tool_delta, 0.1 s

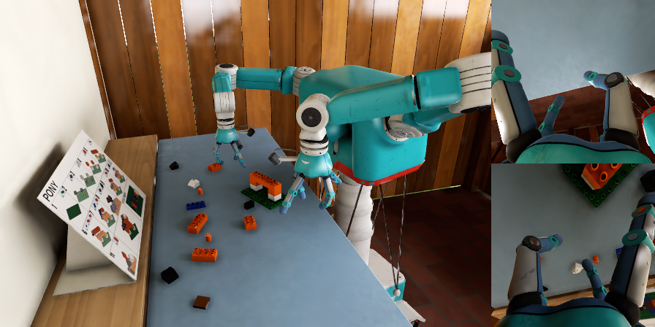R -91 543 1183, -1 100 0, -82 -1 -57, 46, tips 0 -29 123, 96 0 109, 0 30 123, -95 0 110. L 133 448 726, -1 100 0, -63 0 78, 46, tips 0 30 123, 96 0 109, 0 -29 123, -96 0 109. Base. Camera 651, -2 43 90, 100 5 0

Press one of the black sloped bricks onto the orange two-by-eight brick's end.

R443520508501499503501t500500500i501500500m500500500r498500498 L500500501500500500501i499500501m500501500r500500500 B500500500
